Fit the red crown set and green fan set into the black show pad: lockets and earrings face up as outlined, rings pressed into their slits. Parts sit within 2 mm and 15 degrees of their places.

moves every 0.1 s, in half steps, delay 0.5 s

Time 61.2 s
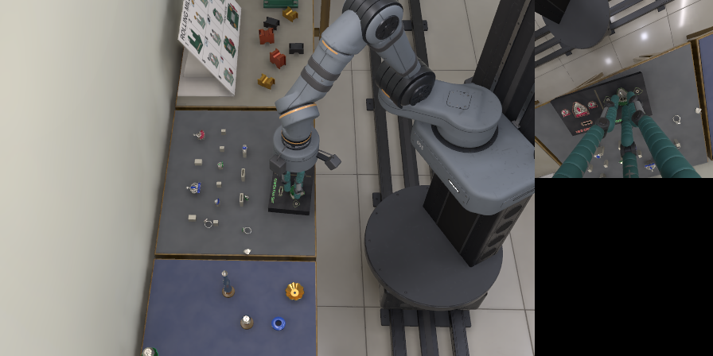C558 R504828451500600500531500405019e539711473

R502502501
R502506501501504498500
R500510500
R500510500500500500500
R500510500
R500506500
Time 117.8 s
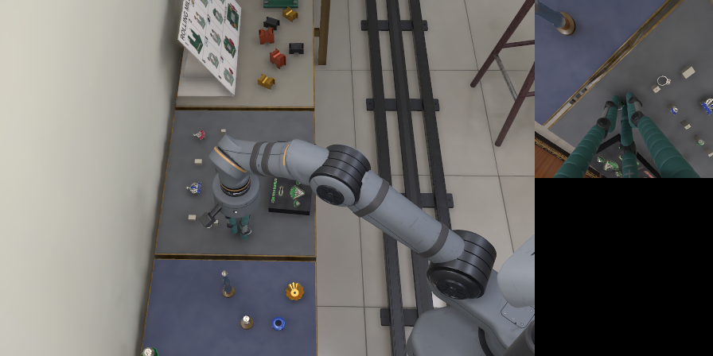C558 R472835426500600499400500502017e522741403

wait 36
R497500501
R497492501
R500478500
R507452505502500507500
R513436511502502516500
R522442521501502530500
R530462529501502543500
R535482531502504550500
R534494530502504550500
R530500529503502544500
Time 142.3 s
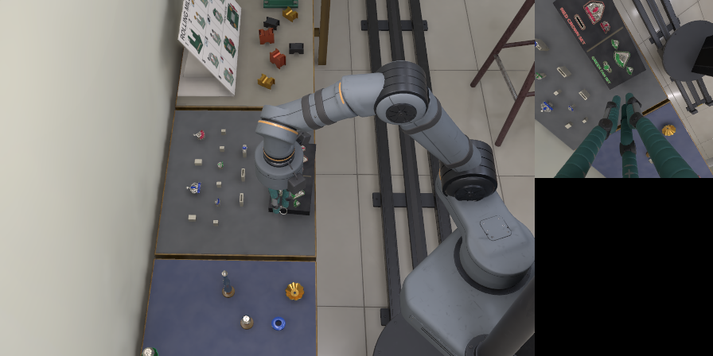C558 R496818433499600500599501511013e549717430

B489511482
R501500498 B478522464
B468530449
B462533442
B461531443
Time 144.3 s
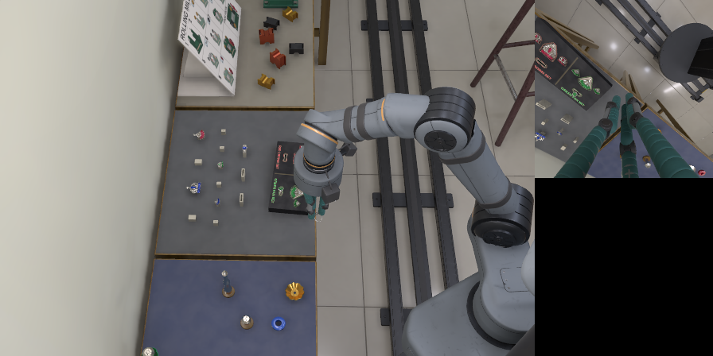C558 R515818429500600500599500486013e565716413

R490502526486588525500
R492500527482588525500
R491502529478588524500
R491502529475586525500
R491502529471586525500
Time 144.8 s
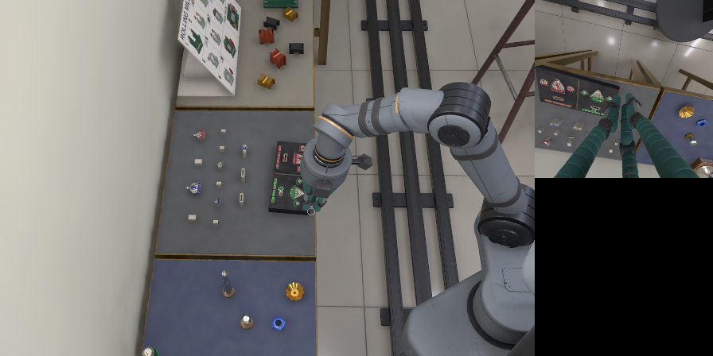C558 R514818434486599501573511432013e571715415

R492502527468584526500
R492502527464580527500
R492502527461580528500
R489500528459578529500
R489502528455576528500
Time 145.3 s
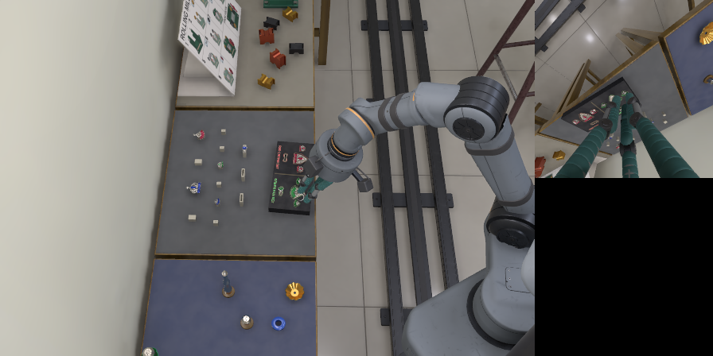C558 R511819442466594504498503400013e578714417

R490502526451574528500
R489500528448572529500
R488500525445568531500
R488500525443566532500
R487500527441564531500
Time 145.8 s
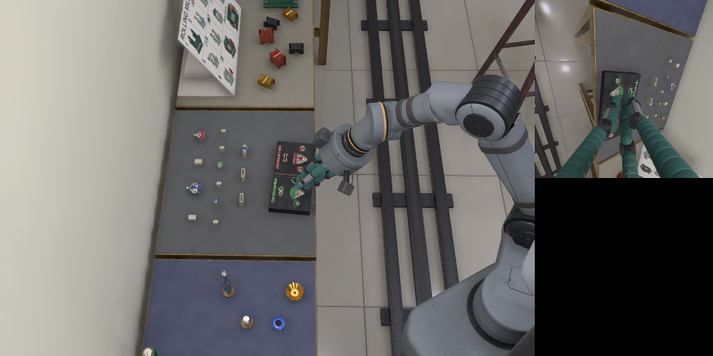C558 R509820449447585506434464434013e584717420

R489500528437562531500
R487502527435558531500e511538517
R489504528433556530500e507536520
R490502526430552531500
R489502528430550531500
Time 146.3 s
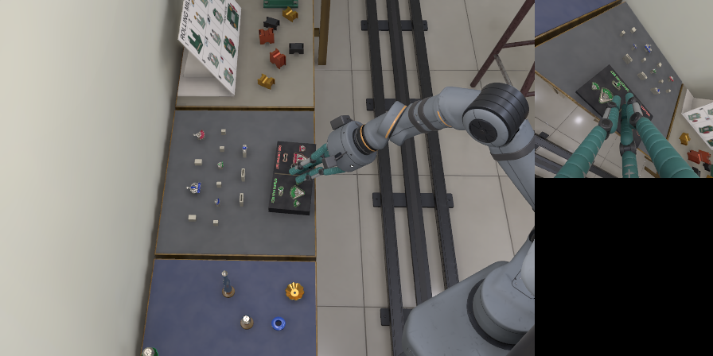C558 R507821457431572508429430512013e590726424

R489504528427546530500
R490504526425544529500
R489506528422540530500
R489508528422536530500
R489510528424532531500
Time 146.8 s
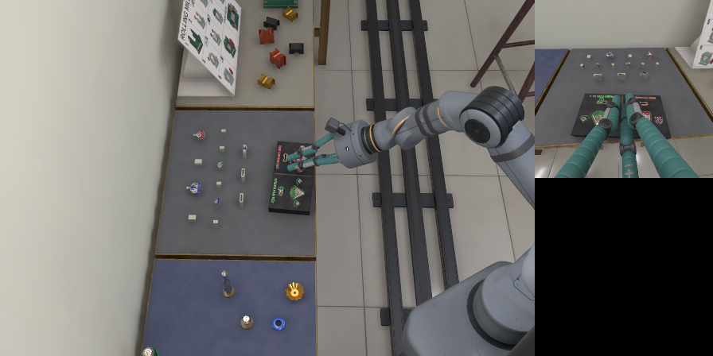C558 R504822464417555509474447581013e592735430

R491514524427528528500
R494512517447518520500
R496504509472510511500
R499500504490504505500
hold
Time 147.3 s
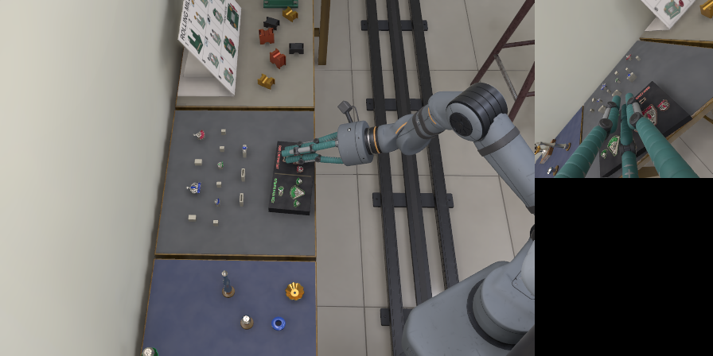C558 R501823472407536510516514598013e589745440

hold
hold
hold
hold
hold
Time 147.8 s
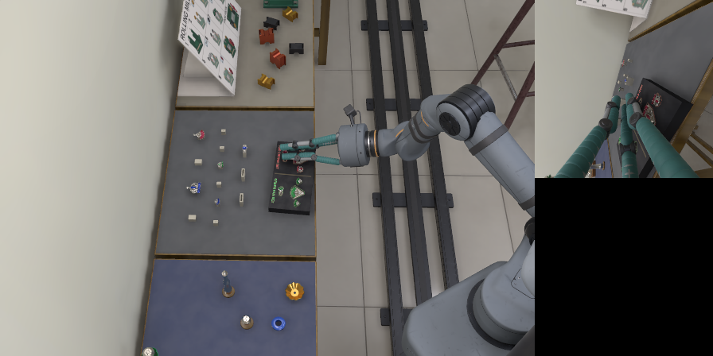C558 R500825475404527512524548584013e587752446

R502500501498500499500
R504502501
R504508501
R502512501
R499512502
R499510502
R500510500
hold
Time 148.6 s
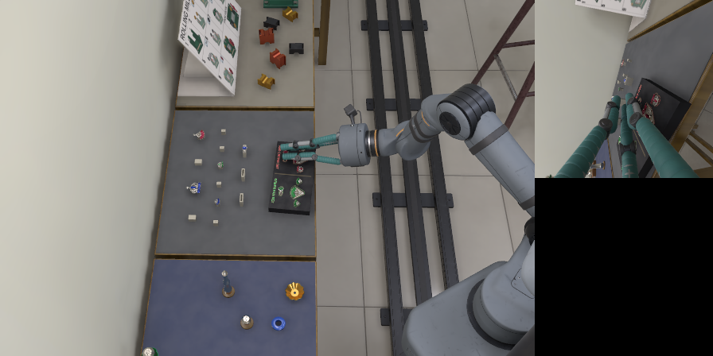C558 R500825476404527511524549584013e587752446

hold
R500504500
R500498500
R500494500
R500492500
hold
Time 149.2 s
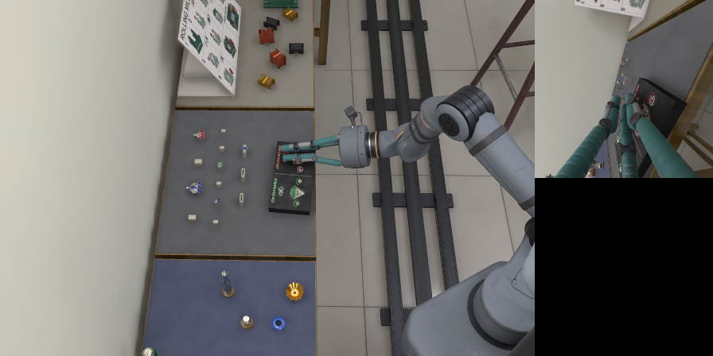C558 R500826476404526511523549584013e587754447

hold
hold
hold
hold
R499504502
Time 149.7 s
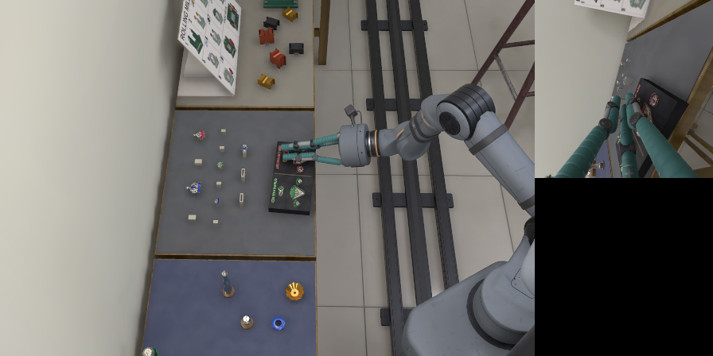C558 R500825476404527511524549584013e587753446

R499510502
R500512500
R500510500
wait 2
R500504500500500496500
R500498500
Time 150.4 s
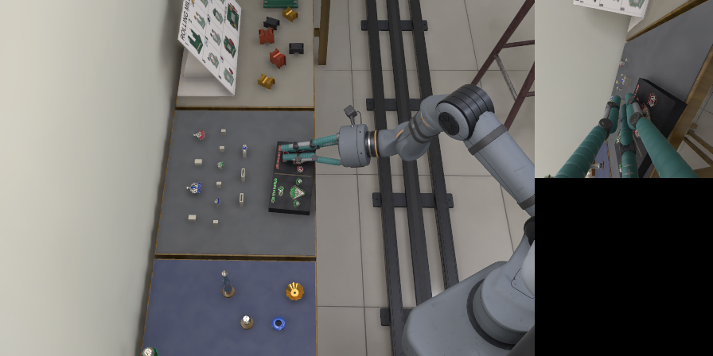C558 R500826476404527511524549584013e587753447

R500494500
R500492500
hold
hold
hold
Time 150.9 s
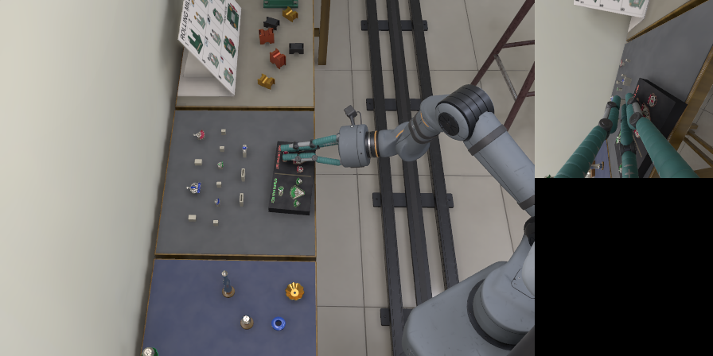C558 R500826476405527511524548584013e587754447

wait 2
R498500499
R498502499499502502500
R498506499e502512494
R500510500
R500510500
R499508502
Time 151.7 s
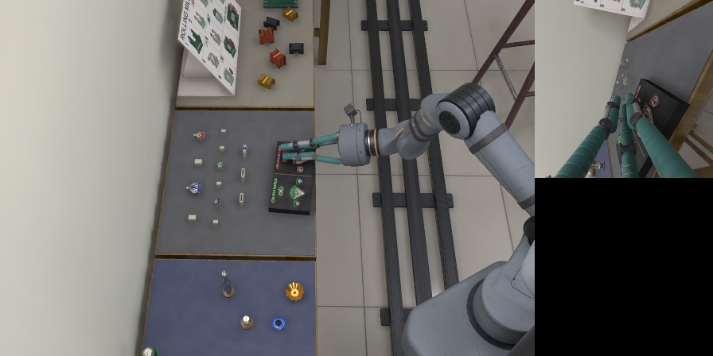C558 R500825476405528511524548584013e587752447

R500506500
hold
hold
hold
R500504500
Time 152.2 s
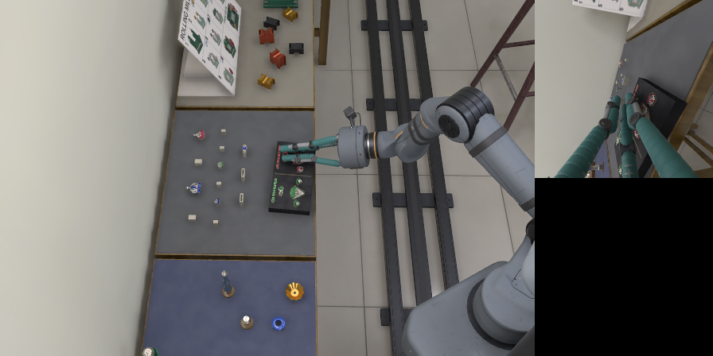C558 R500827476405527512524549584013e587754446

R500506500500500500510
R500504500502500501508
R500502500
hold
R500500500
R500488500
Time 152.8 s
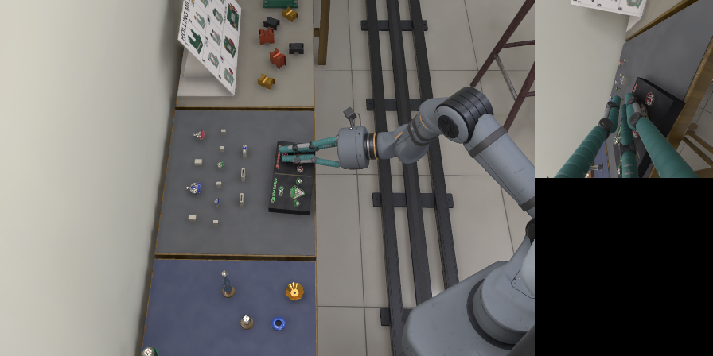C558 R500828476405527512525549584013e587755446

R500476500501498496490
R500474500507496488479
R500480500513494477500
R498490499521490463500
R498496499527484452500
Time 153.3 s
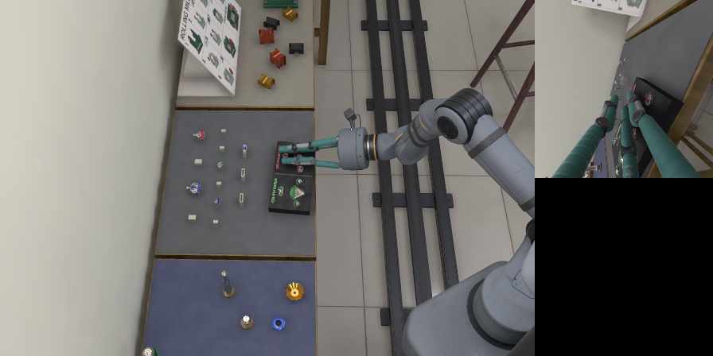C558 R500828476404527512524548584021e587756446

R500498500529480447500
R499500502527478446500
R499500502524476449500
R497500503520476454500
R497502503516476457500
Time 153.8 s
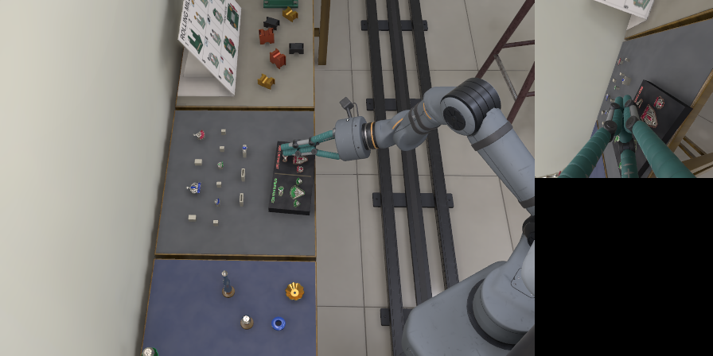C558 R500823476409541511527536589002e587743443

R498504499514476458500
R498502499514474458500e424482480
R499504497511470455500
R500508496509466448500
R502512501508464445500
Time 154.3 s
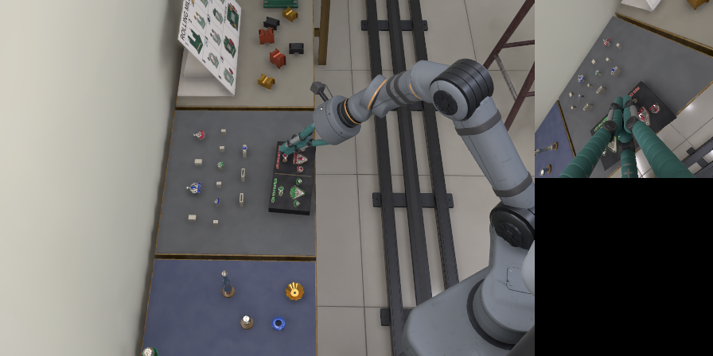C558 R500823476435576507515504599002e576726439

R501514503505464448500
R502514501501470458500
R503510499499478470500
R503512499500488483500
R503518499500496494500
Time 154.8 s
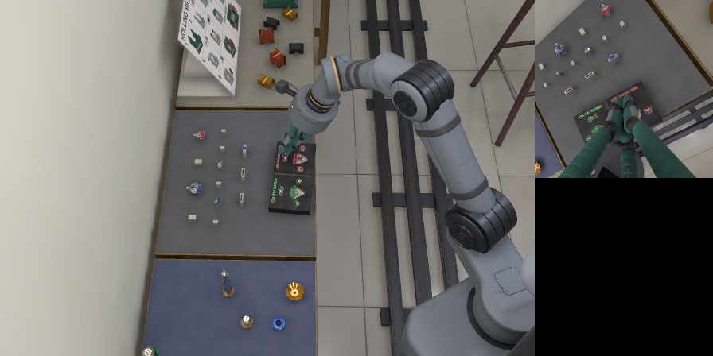C558 R499823475468595502486493599002e557724436

R501520498
R498520499
R498522499
R498528499
R498534499
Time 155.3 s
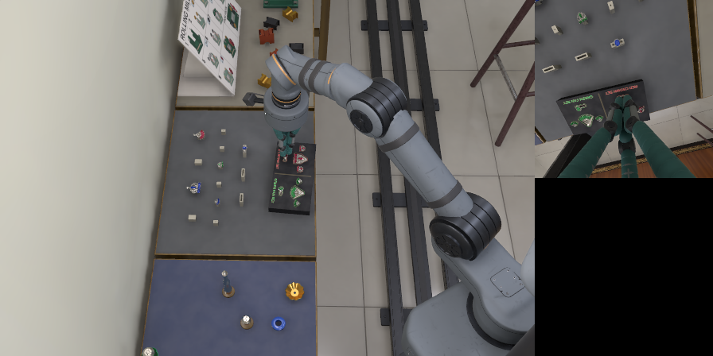C558 R499826476500600500462500592002e540736437

R498538499
hold
hold
R498528499
R499516497
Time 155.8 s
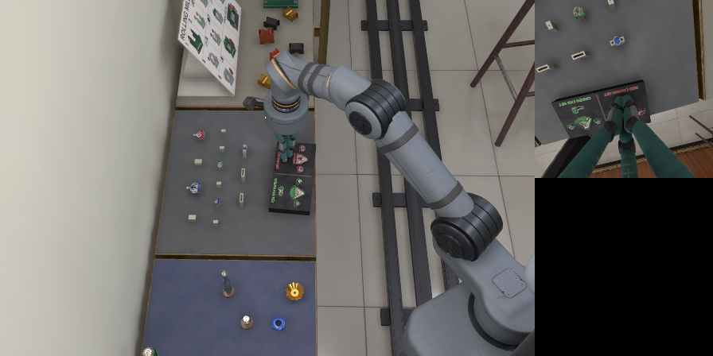C558 R499828476499600501461499592002e540737437

R498494495496498499500
R499476487498494499500
R496472460500480500500
R493484429500466500500
R487500410500456500500
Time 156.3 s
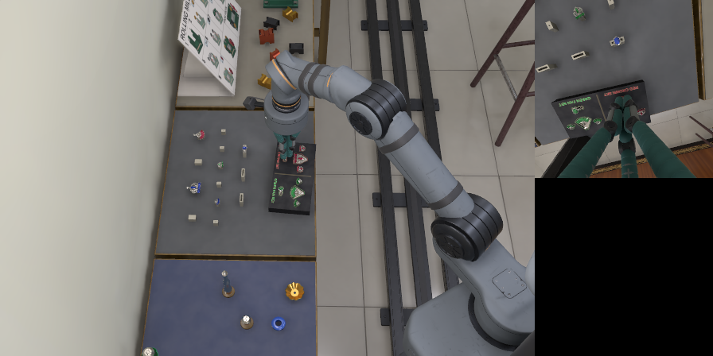C558 R499828476499600501461499592002e540737437

R489508406500452500500
R493508424498462499500
R496506454498476499500
R497512480498488499500
R498518495
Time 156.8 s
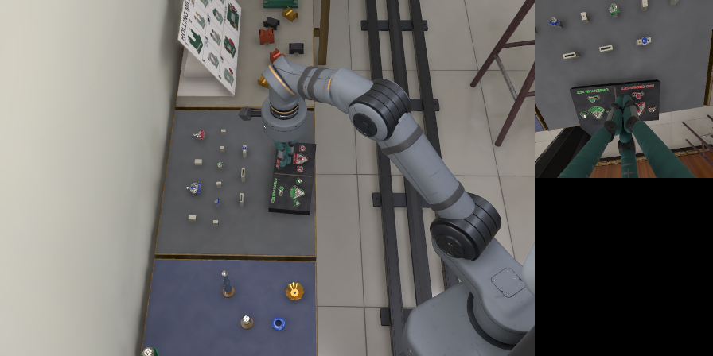C558 R497824465500600500445500584002e541731432

R498520499
R499520502
R499522502
R499530502
R499536502
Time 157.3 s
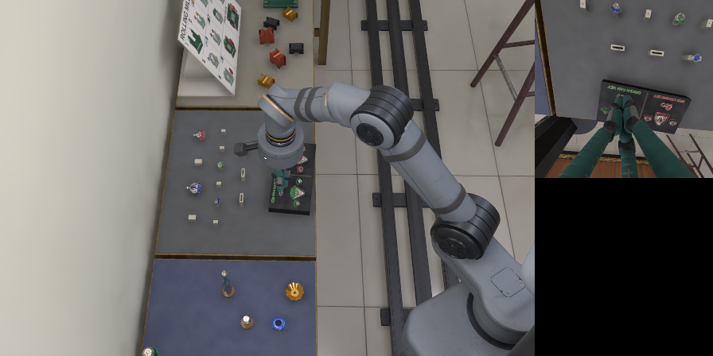C558 R496827451500600500426500567002e540726423

R499538502
hold
R499540502
hold
hold
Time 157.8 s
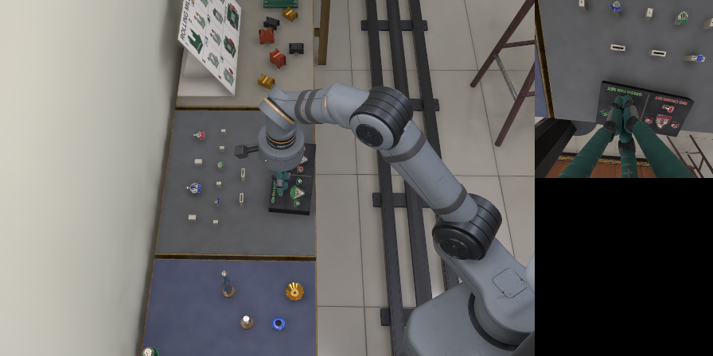C558 R496828451499600500426499567002e540727424

R499530502
R499518502
R499500502
R501482503500500500540
R510470514505502504540
R519466529510504508540
R529462547516504515540
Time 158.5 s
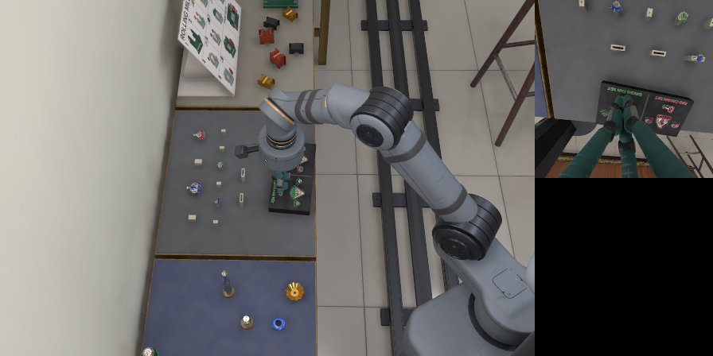C558 R496828451499600500426499567002e540727424

R537456561521504519540
R541452565523506519538
R540452564523506519500
R537456561521504519500
R535462554519504518500
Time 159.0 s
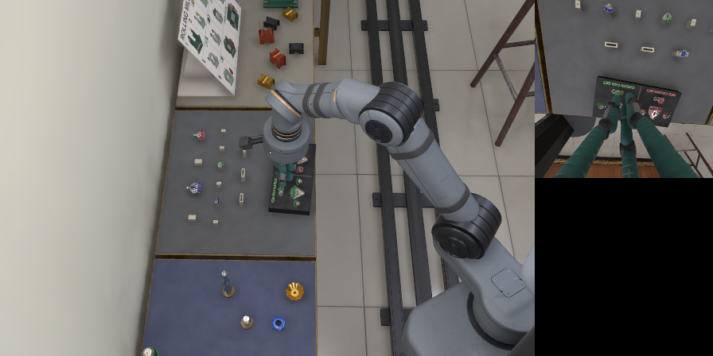C558 R498822455496600505427494568017e544723423

R522476536513502511500
R510488519507502505500
hold
hold
hold
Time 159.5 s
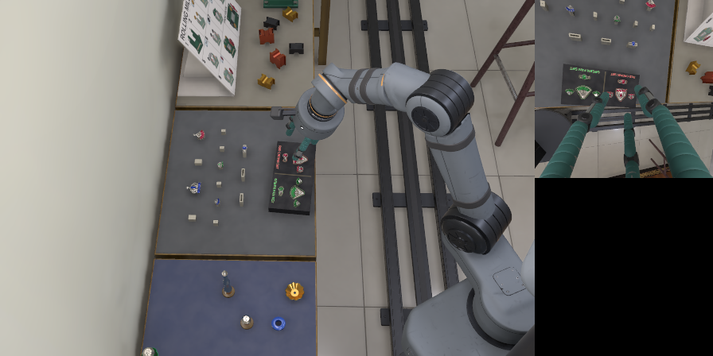C558 R509810472478594525433467567060e563713420

hold
hold
hold
hold
hold
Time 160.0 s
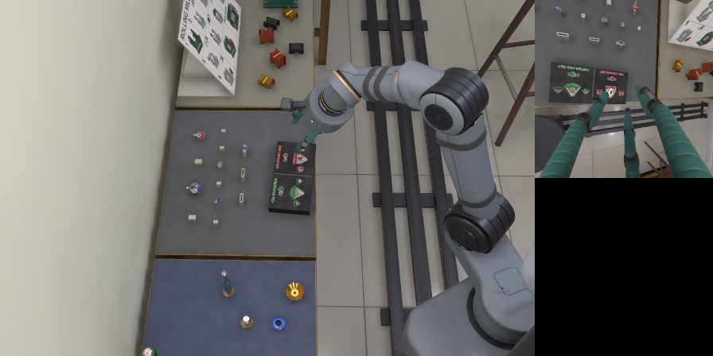C558 R511807476475592530436461566060e568711419

hold
hold
hold
hold
hold
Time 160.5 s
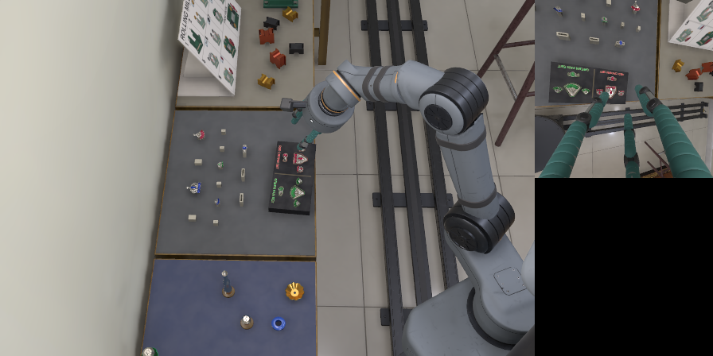C558 R511807476475592530436461566060e568711419

hold
hold
hold
hold
hold
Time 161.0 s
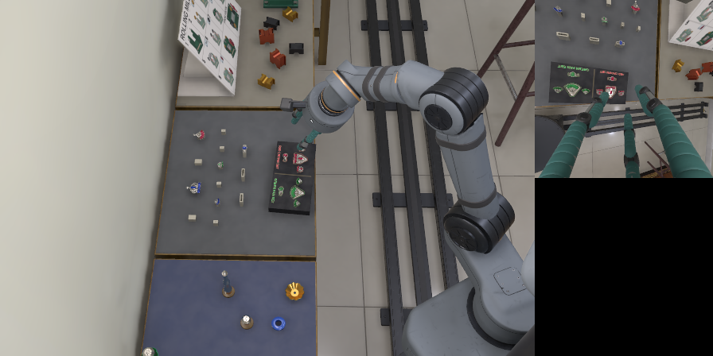C558 R511807476475592530436461566060e568711419

done
